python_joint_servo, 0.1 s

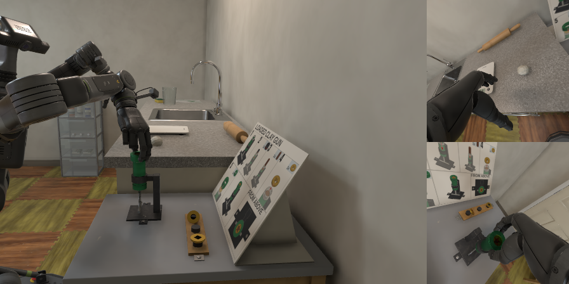R joints 150 69 -126 121 80 -115 124, 401 -420 186, 1 0 -100, 10 -100 0, 42, tips 14 17 124, 24 73 125, 6 74 125, -10 42 56, -22 42 51. L joints 132 18 -84 107 87 -96 89, 437 -11 282, 0 0 -100, -100 0 0, 96, tips 15 12 123, 21 -106 124, 4 -106 125, -13 -107 122, -28 -104 102. Torso joints 178. Camera 157 -1300 437, 47 85 -23, 88 -48 3
right.servo_j([2.619, 1.208, -2.190, 2.112, 1.388, -2.013, 2.159])
right.gripper.move(0.042)
right.move_thumb(0.014, 0.017, 0.124)
right.move_index(0.024, 0.073, 0.125)
right.move_middle(0.006, 0.074, 0.125)
right.move_ring(-0.010, 0.042, 0.056)
right.move_little(-0.022, 0.042, 0.051)
left.servo_j([2.298, 0.313, -1.460, 1.869, 1.514, -1.676, 1.548])
left.gripper.move(0.096)
left.move_thumb(0.015, 0.012, 0.123)
left.move_index(0.021, -0.106, 0.124)
left.move_middle(0.004, -0.106, 0.125)
left.move_ring(-0.013, -0.107, 0.122)
left.move_little(-0.028, -0.104, 0.102)
torso.move(0.178)

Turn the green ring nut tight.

right.servo_j([2.620, 1.210, -2.190, 2.111, 1.387, -2.013, 2.152])
right.gripper.move(0.027)
right.move_thumb(0.015, 0.029, 0.122)
right.move_index(0.023, 0.069, 0.124)
right.move_middle(0.006, 0.068, 0.124)
right.move_ring(-0.011, 0.042, 0.056)
